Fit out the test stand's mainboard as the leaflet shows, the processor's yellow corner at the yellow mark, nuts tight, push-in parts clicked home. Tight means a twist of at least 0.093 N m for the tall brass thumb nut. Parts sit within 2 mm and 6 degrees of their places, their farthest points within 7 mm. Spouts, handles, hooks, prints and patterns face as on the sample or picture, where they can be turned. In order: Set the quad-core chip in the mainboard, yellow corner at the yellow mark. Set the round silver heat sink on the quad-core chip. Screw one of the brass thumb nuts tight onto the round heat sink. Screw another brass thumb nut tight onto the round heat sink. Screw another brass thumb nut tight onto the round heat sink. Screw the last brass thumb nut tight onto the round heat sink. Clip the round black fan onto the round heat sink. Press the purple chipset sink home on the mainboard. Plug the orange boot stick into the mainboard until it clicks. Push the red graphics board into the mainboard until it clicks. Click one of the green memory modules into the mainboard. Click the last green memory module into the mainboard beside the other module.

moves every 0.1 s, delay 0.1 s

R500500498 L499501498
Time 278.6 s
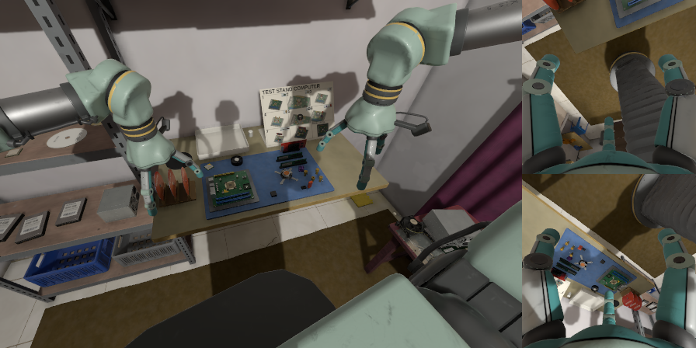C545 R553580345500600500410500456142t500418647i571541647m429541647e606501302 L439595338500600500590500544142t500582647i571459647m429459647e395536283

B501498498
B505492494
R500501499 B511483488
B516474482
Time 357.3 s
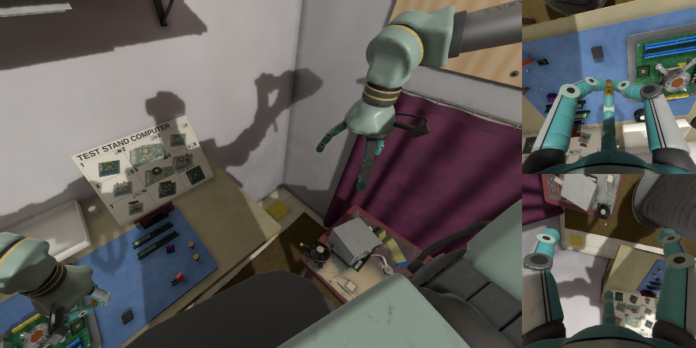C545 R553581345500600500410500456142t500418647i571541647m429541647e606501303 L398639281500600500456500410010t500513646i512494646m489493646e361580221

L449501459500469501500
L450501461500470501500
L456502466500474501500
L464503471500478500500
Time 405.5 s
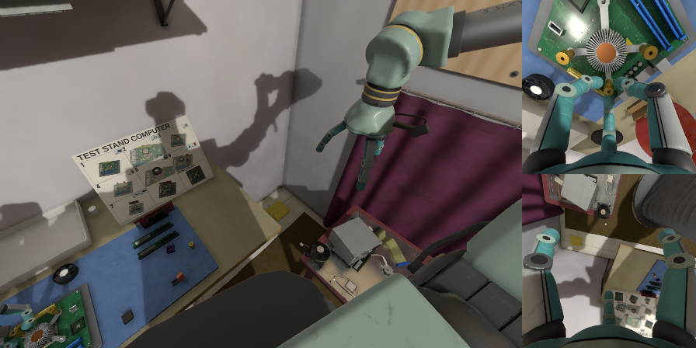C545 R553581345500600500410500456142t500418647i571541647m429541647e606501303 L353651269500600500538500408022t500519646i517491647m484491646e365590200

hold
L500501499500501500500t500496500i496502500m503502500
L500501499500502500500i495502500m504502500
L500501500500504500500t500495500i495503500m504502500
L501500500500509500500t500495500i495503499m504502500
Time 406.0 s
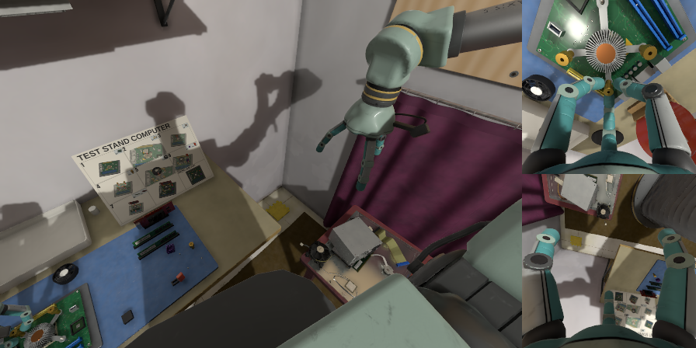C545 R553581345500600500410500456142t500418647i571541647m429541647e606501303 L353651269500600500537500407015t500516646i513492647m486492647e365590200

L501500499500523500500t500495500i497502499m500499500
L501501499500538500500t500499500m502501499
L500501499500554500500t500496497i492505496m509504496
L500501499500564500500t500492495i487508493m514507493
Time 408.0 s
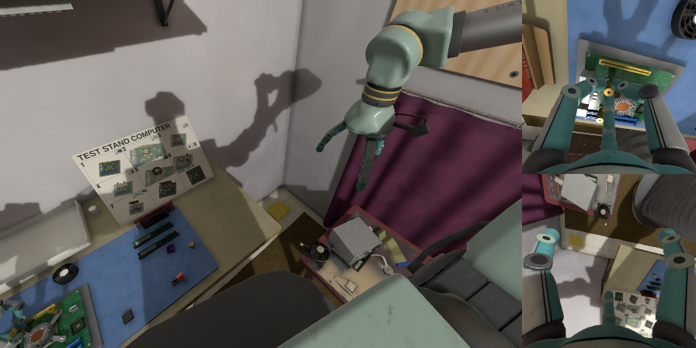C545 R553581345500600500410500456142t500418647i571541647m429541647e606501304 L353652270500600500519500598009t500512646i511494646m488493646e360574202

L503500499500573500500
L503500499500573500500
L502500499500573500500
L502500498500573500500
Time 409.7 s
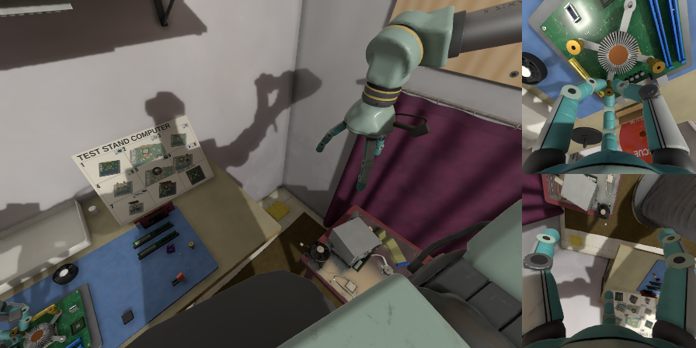C545 R553581345500600500410500456142t500418647i571541647m429541647e606501303 L353652269500600500563500423010t500512646i511493647m487493647e359569203

L501499499500471500500t500502500i502499500m498499500
L501499499500455500500t500503500i503498499m497499499
L501498499500441500500t500505500i504498499m496499499
L501499499500433500500
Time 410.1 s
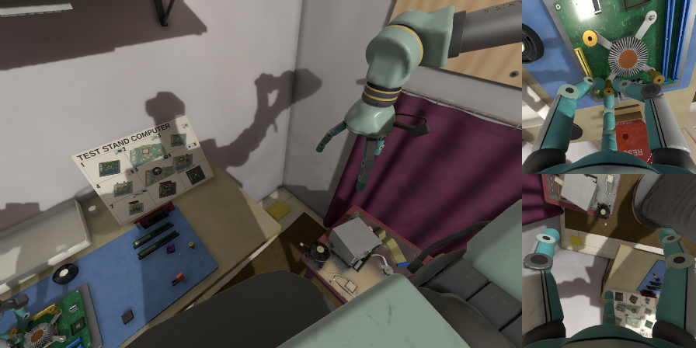C545 R553581345500600500410500456142t500418647i571541647m429541647e606501303 L353651269500600500587500451016t500515646i513492647m485492646e359569203

L500499500500428500500m499499500
L500500500500427500500t500501500
L500500500500427500500
L500501500500427500500
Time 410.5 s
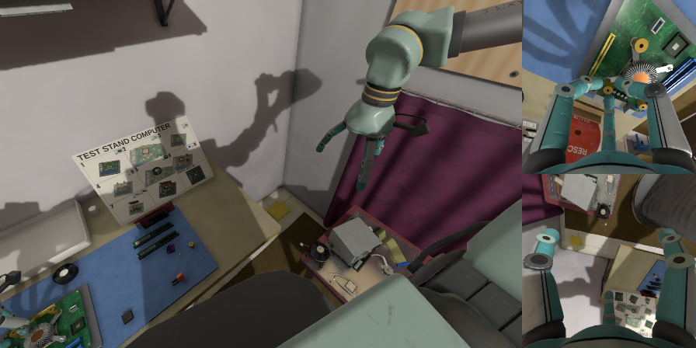C545 R553581345500600500410500456142t500418647i571541647m429541647e606501303 L353651270500600500598500522022t500519646i516490646m483491646e359571202

L500501499500427500500
L501501499500427500500
L500501499500427500500
L501501500500426500500
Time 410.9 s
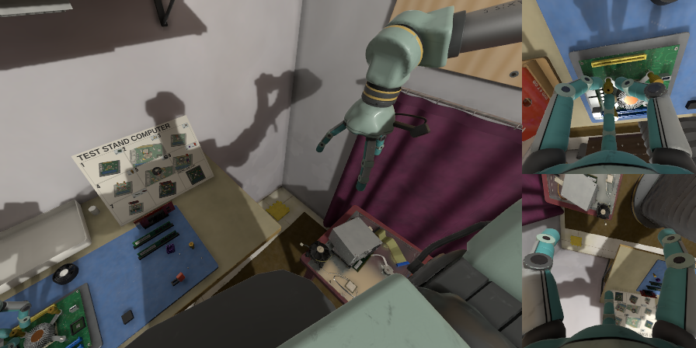C545 R553581345500600500410500456142t500418647i571541647m429541647e606501303 L353651270500600500537500593022t500519646i516490646m483491646e360573202

L500500500500426500500
L500500500500427500500
L500500499500427500500
L501501499500427500500
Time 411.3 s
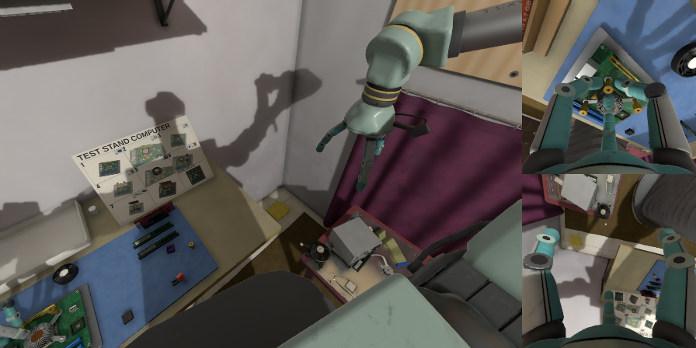C545 R553581345500600500410500456142t500418647i571541647m429541647e606501303 L353650270500600500453500588022t500519646i516490646m483490646e360576201

L501501498500427500500
L501501499500427500500
L500500499500427500500e501504501
L500500499500426500500
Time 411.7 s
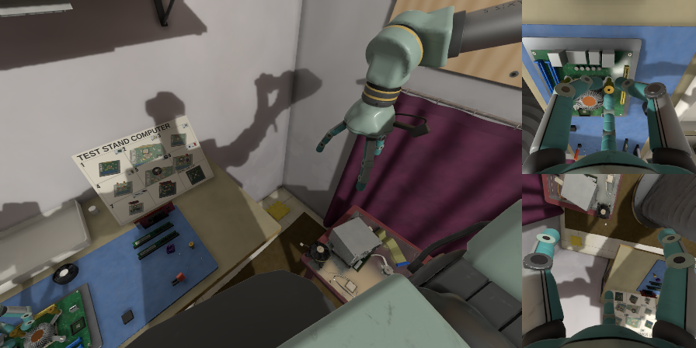C545 R553581345500600500410500456142t500418647i571541647m429541647e606501303 L353651270500600500402500521022t500519646i516490646m483490646e361579201

L500500499500426500500
L501501499500427500500
L501501499500427500500
L502501499500427500500
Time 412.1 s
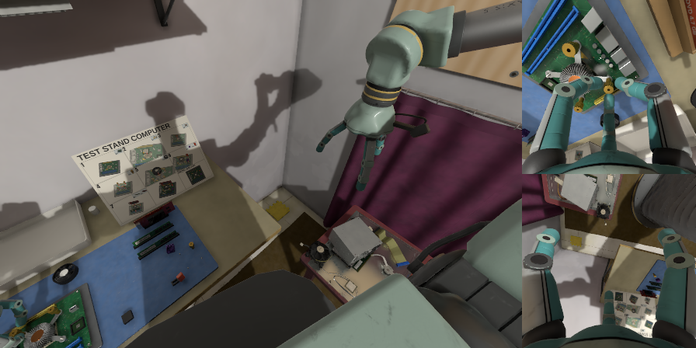C545 R553581345500600500410500456142t500418647i571541647m429541647e606501303 L353650270500600500421500438022t500519646i516490646m483490646e362581200

L501502499500427500500
L501503498500427500500
L501504499500427500500
L501503499500439500500
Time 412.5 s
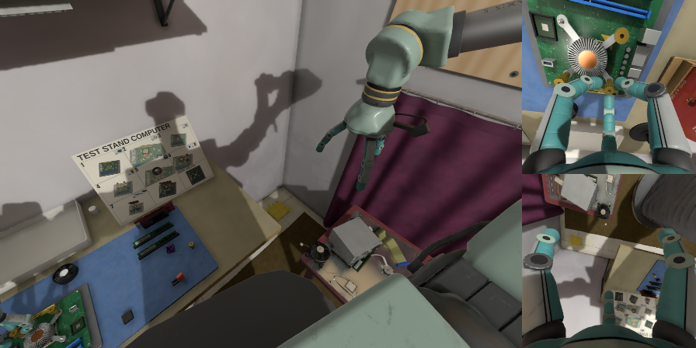C545 R553581345500600500410500456142t500418647i571541647m429541647e606501303 L353651269500600500496500400022t500519646i516490646m483490646e363585200

L501502499500462500500
hold
hold
hold
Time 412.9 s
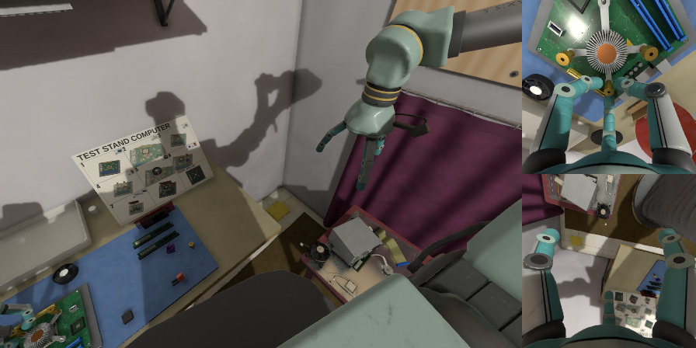C545 R553581345500600500410500456142t500418647i571541647m429541647e606501303 L353652269500600500539500408022t500519646i516490646m483490646e365589200

hold
L500500499500501500500t500496500i497502500m504502500
L500500499500503500500
L500500499500505500500t500496500i497502500
L501501499500509500500t500496500i496502500m504502500
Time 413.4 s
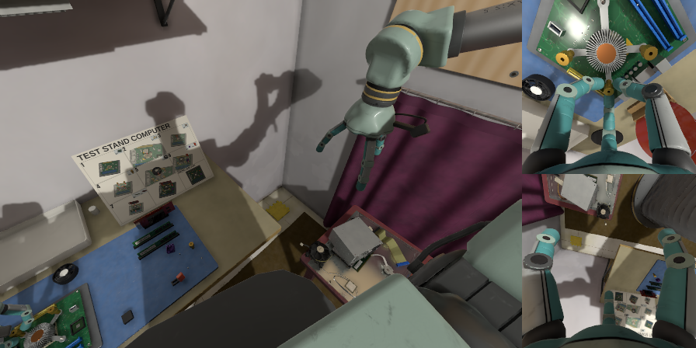C545 R553581345500600500410500456142t500418647i571541647m429541647e606501303 L353651269500600500537500407016t500515646i514492646m486492646e365588200

L501501499500523500500t500496500i496502500m504502500
L501501499500538500500t500500501i496503500m500499500
L500501499500553500500t500498499i498502499m503502498
L500501500500563500500t500494496i493505495m509505495
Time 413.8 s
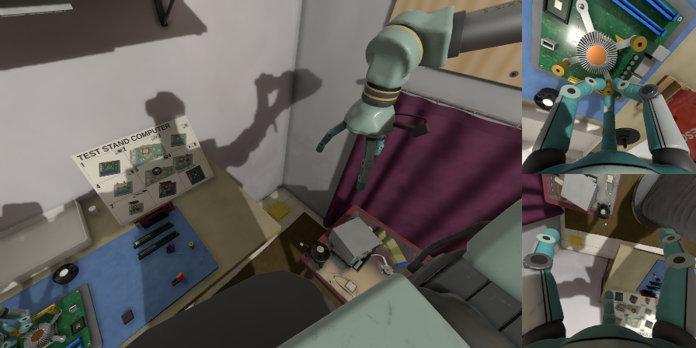C545 R553581345500600500410500456142t500418647i571541647m429541647e606501304 L353651269500600500508500400012t500514647i511493647m486493647e364587200

L500501499500568500500t500491495i490507493m513507493
L500501500500570500500t500490495i489507493m514506493
L501500500500570500500t500490495i488508492m515506492
L501500500500570500500t500489495i487508492m515506492
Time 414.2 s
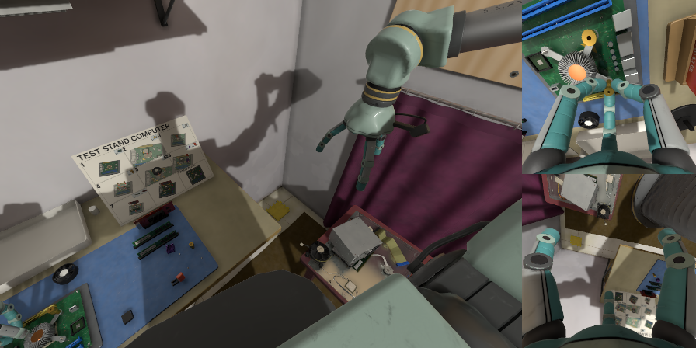C545 R553581345500600500410500456142t500418647i571541647m429541647e606501303 L353652269500600500434500425009t500512646i511493646m488494646e362583200

L501500500501570500500
L501500500500571500500
L501500500500571500500
L501500500500571500500
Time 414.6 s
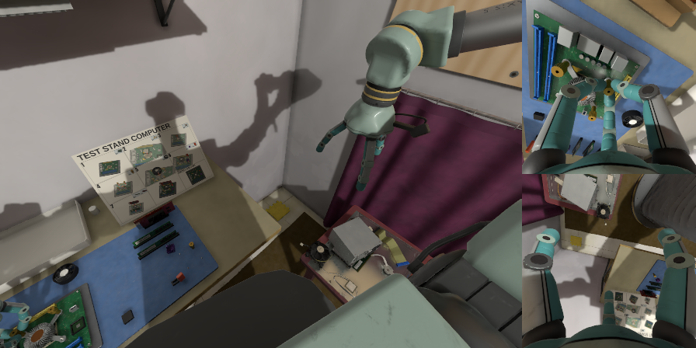C545 R553581345500600500410500456142t500418647i571541647m429541647e606501304 L353652270500600500400500498009t500512646i511494646m488495646e361579201

L501500500500570500500
L501500500500570500500
L501500499500570500500
L501500499500571500500
